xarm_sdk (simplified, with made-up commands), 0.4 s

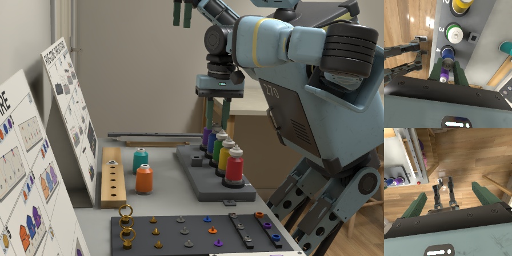R 406 -148 336, 0 0 -100, 0 -100 0, 110. L 415 251 108, 0 -1 -100, 99 -12 0, 27. Base. Camera 821 1285 383, -30 -92 -25, -95 30 7
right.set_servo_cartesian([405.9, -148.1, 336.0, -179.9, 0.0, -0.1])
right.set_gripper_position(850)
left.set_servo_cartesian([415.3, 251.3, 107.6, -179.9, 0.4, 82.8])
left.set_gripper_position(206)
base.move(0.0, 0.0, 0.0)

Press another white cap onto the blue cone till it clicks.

left.set_servo_cartesian([415.5, 251.0, 96.4, -179.9, 0.4, 82.8])
left.set_gripper_position(121)
base.move(0.0, 0.1, 0.0)
